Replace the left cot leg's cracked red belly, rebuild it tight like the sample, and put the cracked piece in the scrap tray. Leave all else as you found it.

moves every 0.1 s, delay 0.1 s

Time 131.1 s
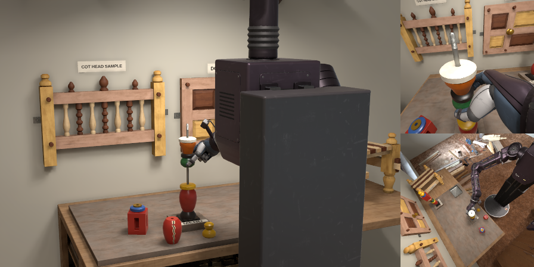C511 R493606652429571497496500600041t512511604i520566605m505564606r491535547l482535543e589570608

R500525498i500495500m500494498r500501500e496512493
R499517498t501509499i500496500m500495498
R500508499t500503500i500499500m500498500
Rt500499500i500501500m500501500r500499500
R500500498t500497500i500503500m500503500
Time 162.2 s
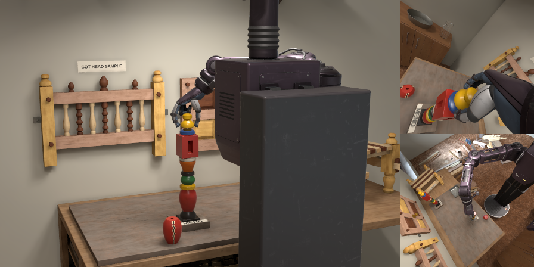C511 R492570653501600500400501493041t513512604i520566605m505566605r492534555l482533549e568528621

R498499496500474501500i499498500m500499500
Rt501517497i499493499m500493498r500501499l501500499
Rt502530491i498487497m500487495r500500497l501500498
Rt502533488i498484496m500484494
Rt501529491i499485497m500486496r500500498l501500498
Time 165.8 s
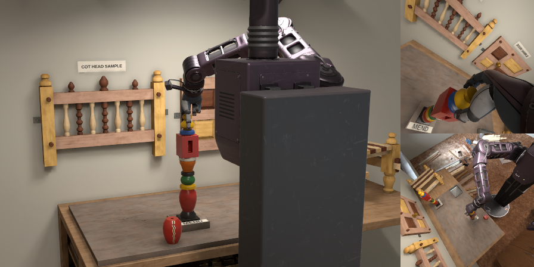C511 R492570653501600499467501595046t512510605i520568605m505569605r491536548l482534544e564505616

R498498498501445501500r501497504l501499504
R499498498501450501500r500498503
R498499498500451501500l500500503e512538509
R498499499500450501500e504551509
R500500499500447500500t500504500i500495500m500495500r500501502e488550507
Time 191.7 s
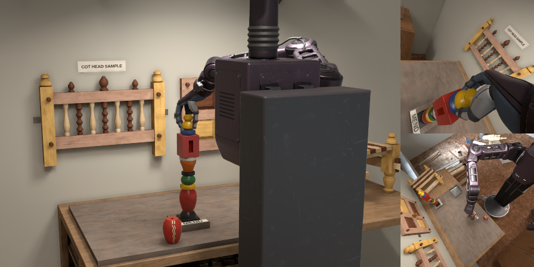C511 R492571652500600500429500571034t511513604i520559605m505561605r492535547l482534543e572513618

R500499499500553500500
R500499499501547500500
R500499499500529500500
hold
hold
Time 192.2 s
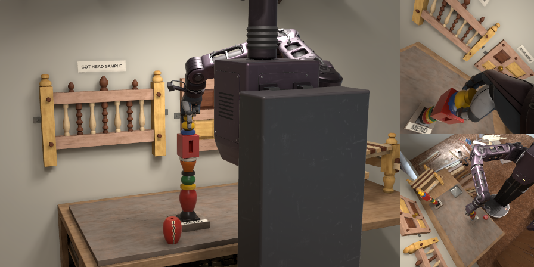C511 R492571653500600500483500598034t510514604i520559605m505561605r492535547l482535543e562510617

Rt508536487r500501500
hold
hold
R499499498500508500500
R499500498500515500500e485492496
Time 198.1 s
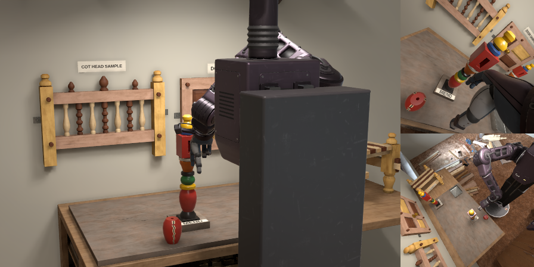C511 R498602620501600500480500598073t512496604i520582605m505582605r492534555l482533550e549513616

R471547491500481501500e497562508
R470546492500482501500
R473540494500484501500e501557500
R477533495501486500500e502552497
R484525497501490500500e505539497
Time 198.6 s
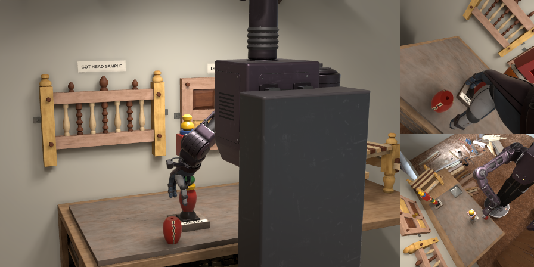C511 R484623616501600499453501588073t512496604i520582605m505582605r492534555l482533550e548541617

R489517498501493501500e500524496
R494508499
hold
R499499499500500500500
R500499499
hold
R500503499
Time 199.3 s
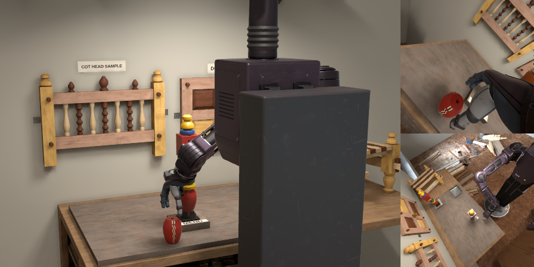C511 R481627616500600500447500585073t512496604i520582605m505582605r492534555l482533550e548547616

R499510499e505514498
R499519499e504524495
R500528499e504528493
R500529499t500504501i500498501m500499500e502526492
R500523499t500509501i500495501m500497500r500500499l500500499
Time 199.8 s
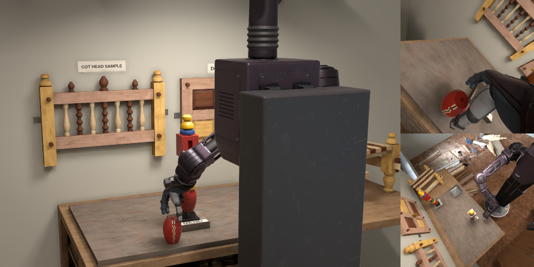C511 R482636616500600500447500585073t512496604i520582605m505582605r492534555l482533550e549557614

R499514499t500502500i500498500m500499500r499500500l500500501
R499506499t500504500i500497500m500498500r500500499l500500499
Rt500499500i500501500r500500501l500500501
R500500499t500505500i500498500m500496500r500500499l500500499
Rt500508500i500491500m500490500r500500501l500500501
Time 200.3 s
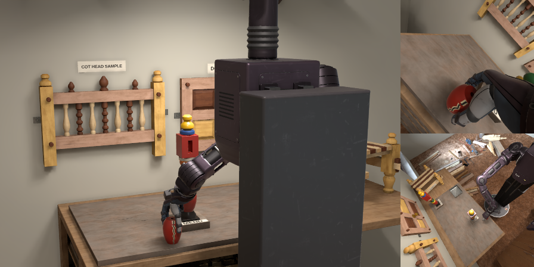C511 R481641616500600500447500585064t512502605i520578606m505579605r492534555l482533550e549560612

Rt500509500i500490500m500488500
Rt500504500i500495500m500497500
Rt500502500i500502500m500501500r500500499
Rt501508500i500501500m500500499r500500498l500500498
Rt501511499i499498500m500497499r500500497l501500498
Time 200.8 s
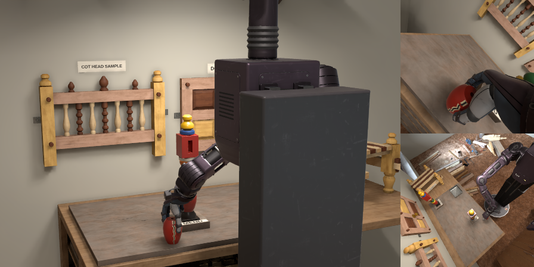C511 R481641616500600500447500585054t513507605i520574606m505573605r492534555l482533550e549560612

Ri499496500m500496499l501500498
Rt500510499i499492500m500492499r500500498l501500498
Rt500510499r500500498l500500498
Rt500511499m500492499r500500498l500500498
Rr500500498l500500498
R500498499
R500490499r500500498l500500498
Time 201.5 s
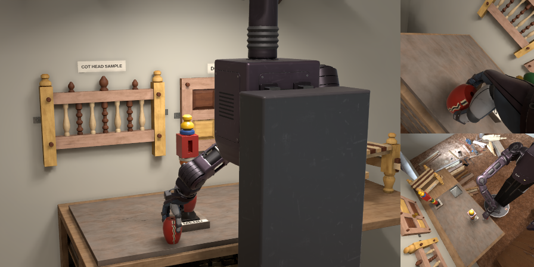C511 R481641616500600500447500585052t513508604i520573606m505572605r492533550l482533546e549560612

R501481500
R507472502
R515470506r500501499l500501499
R528473514e529476513
R539480520500501500500e538476512
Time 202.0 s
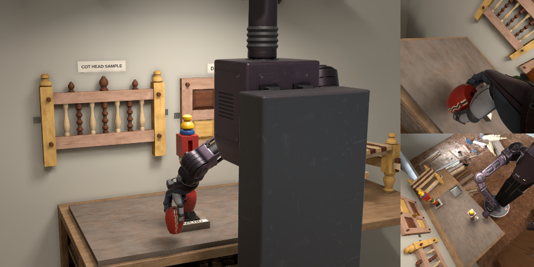C511 R485630618500600500447500585052t513508604i520573606m505572605r492534548l482534544e557552617

R547487523500502500500
R551492525500504500500r499501499l500501499
R552496526500504499500e548488501
R551497526500505499500e546487498
R551498526500505499500e544488495
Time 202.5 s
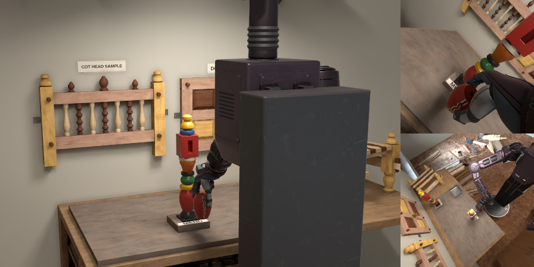C511 R509626631500600500451500587052t512508604i520573606m505572605r491535547l482535543e580544619

R551498526500505500500r500501499e543491492
R551499526500505500500e543494489
R551498526500505500500e544498485
R552498527500505500500
R552498527500505500500
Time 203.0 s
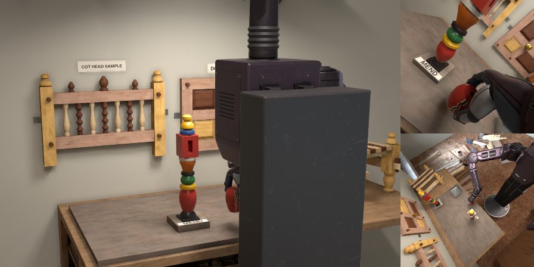C511 R535625644500600500459500591052t512508604i520573606m505572605r491536547l482535542e601542613

R552499526500505499500
R551499526501505499500
R551498527501505500500
R551498527501505500500
R551498527500505500500e517498488
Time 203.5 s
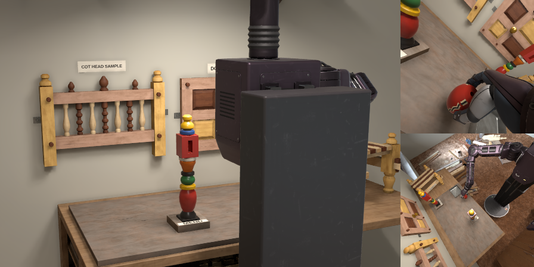C511 R560625658500600500467500594052t512508604i520573606m505572605r491536547l482535542e614539606

R551498526500506500500e514501489
R551498526500506500500e511502491
R550498526501505499500e505500496
R548499525501504499500e502504498
R544498523501504499500e499506501
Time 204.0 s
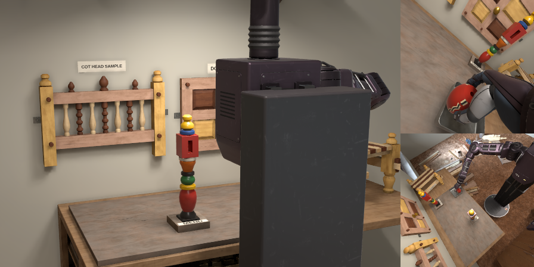C511 R586625672500600500475500597052t512508604i520573606m505572605r491536547l482535542e618540603

R535498518500504500500e497506502
R523497512
R511498505501501500500
hold
hold
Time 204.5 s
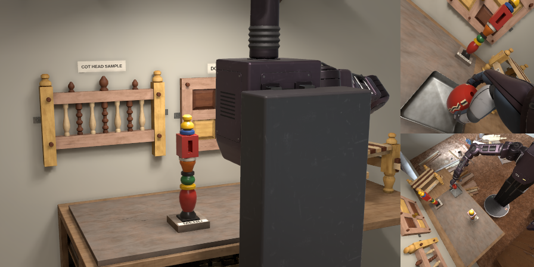C511 R599624679500600500479500598052t512508604i520573606m505572605r491536547l482535542e617542603

hold
hold
hold
hold
R497499498
hold
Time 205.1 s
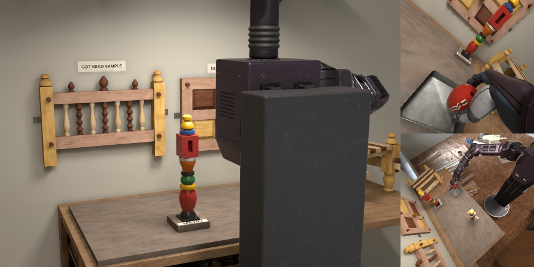C511 R599625679500600501479499598052t512508604i520573606m505572605r491536547l482535542e617542603

hold
R499499498499500500500
hold
hold
R494503499
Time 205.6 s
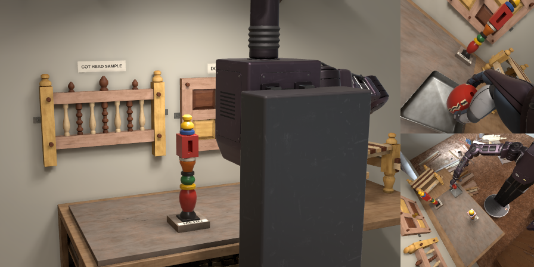C511 R599625679500600500479500598052t512508604i520573606m505572605r491536547l482535542e617542603

R490509500
R487518501
R488525501
R492527500
R497524499
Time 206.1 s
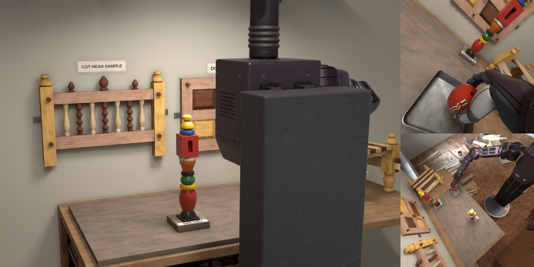C511 R594634680500600499479501598052t512508604i520573606m505572605r491536547l482535542e611548606

R499517498
R499512498t500509500i500496500m500495500
R499506498t500503500i500499500m500498500
Rt500499500i500501500m500501500
Rt500497500i500503500m500503500
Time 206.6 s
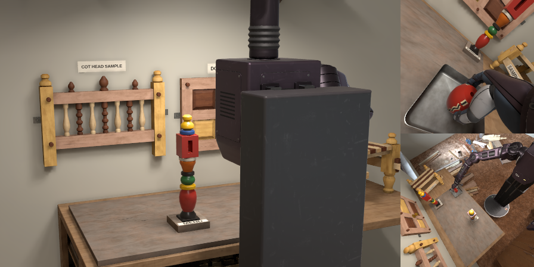C511 R594640680500600499479500598054t512506605i520573606m505573605r491536547l482535542e608554606

Rt500495500i500505500m500505500
Rt500494500i500505500m500505500r500499503l500499503
Rt500496500i500502500
Rr500499506l501498505
Rr500499503l500499502
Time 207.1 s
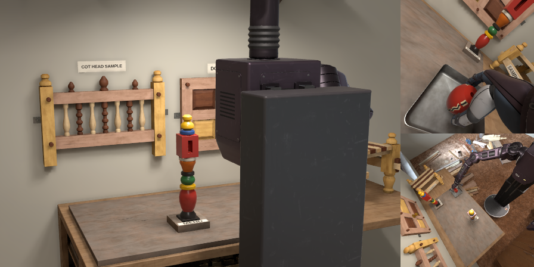C511 R594640680500600500479500598065t512500605i520578606m505578605r492534550l482534546e608554606

Rr500500502l500500501
Rr500500502l500500501
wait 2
R499491499t500495500i500506500m500505500r500500502l501500501
R499482498l501500501
R499469498m500504500l500500501
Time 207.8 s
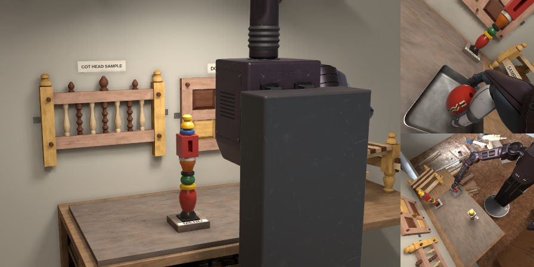C511 R594637680500600500479500598074t512496605i520583606m505582605r492534555l482533549e609551607

R500460496l500500501
R501453491l500500501
R504452485
R506455480
R507461478
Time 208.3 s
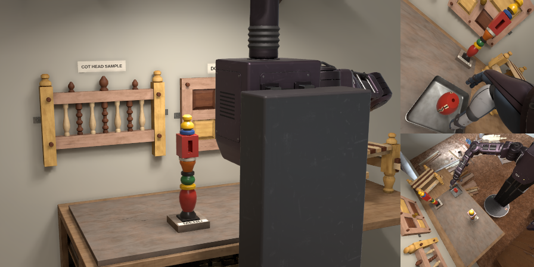C511 R596616676500600500480500598076t512495605i520584606m505583605r492534555l482533550e622537600

R505471481
R503480487
R501490493
hold
hold
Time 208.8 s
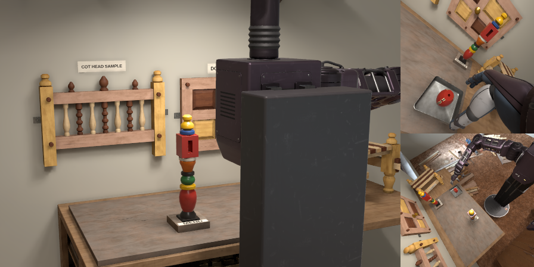C511 R598607670500600500479500598076t512495605i520584606m505583605r492534555l482533550e629534592

hold
hold
hold
R499500500
hold
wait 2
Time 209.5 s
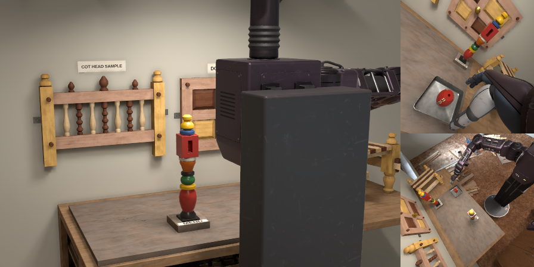C511 R598608671500600500479500598076t512495605i520584606m505583605r492534555l482533550e628535593

hold
hold
hold
hold
hold
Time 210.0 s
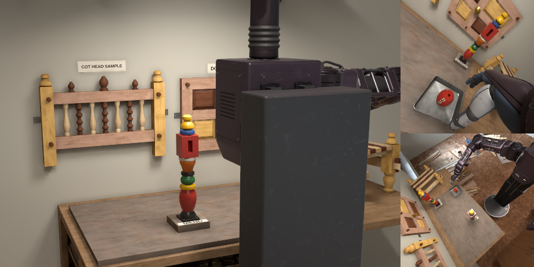C511 R598608670500600500479500598076t512495605i520584606m505583605r492534555l482533550e628535593

hold
hold
hold
hold
hold
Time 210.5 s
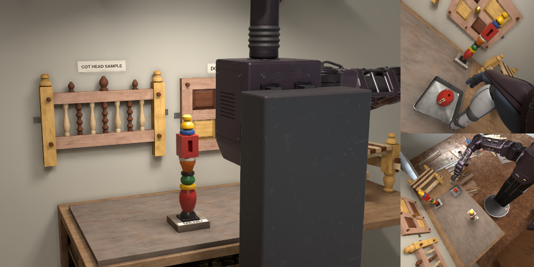C511 R598608671500600500479500598076t512495605i520584606m505583605r492534555l482533550e628535593

done
